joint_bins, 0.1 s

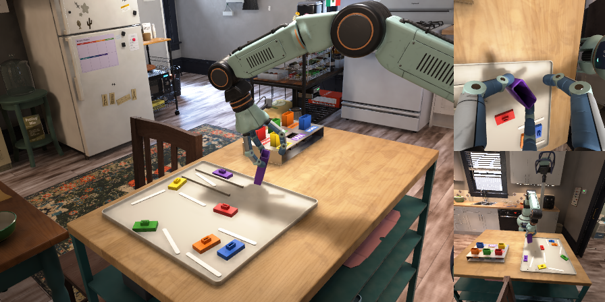R joints -10 53 56 -10 88 -139, 557 59 131, -35 -22 -91, -84 50 21, 56, tips 0 -37 147, 30 17 146, -32 19 146. Torso joints 306. Base. Camera -38 828 574, 64 -65 -40, -73 -68 -6

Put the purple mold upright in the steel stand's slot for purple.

128 128 128 128 128 128 75 128 128 128 128 128 128 128 128 128 128 128 128 128
